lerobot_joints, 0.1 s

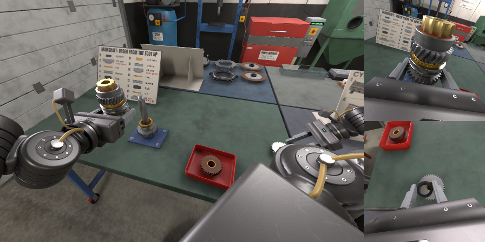R joints 82 136 -93 102 -67 46 -160, 115 -617 71, 52 47 -71, 68 -74 0, 39. L joints 79 5 -60 125 -72 -56 -50, 490 -131 260, 62 -74 -26, -77 -64 0, 72. Torso joints 634. Head -40 41. Camera 116 -55 518, 57 -48 -66, -64 -77 0
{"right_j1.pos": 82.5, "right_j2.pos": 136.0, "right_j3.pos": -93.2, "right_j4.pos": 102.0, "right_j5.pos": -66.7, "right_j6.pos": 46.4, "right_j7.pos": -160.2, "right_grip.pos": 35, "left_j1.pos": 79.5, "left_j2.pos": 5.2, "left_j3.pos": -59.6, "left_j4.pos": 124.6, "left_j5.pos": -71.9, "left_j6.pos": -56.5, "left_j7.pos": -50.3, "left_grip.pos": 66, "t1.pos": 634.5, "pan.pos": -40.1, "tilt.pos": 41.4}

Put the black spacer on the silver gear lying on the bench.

{"right_j1.pos": 80.8, "right_j2.pos": 135.0, "right_j3.pos": -96.9, "right_j4.pos": 95.1, "right_j5.pos": -64.7, "right_j6.pos": 49.3, "right_j7.pos": -164.1, "right_grip.pos": 0, "left_j1.pos": 79.5, "left_j2.pos": 5.3, "left_j3.pos": -59.6, "left_j4.pos": 125.1, "left_j5.pos": -71.9, "left_j6.pos": -56.8, "left_j7.pos": -50.1, "left_grip.pos": 57, "t1.pos": 636.5, "pan.pos": -40.0, "tilt.pos": 41.4}
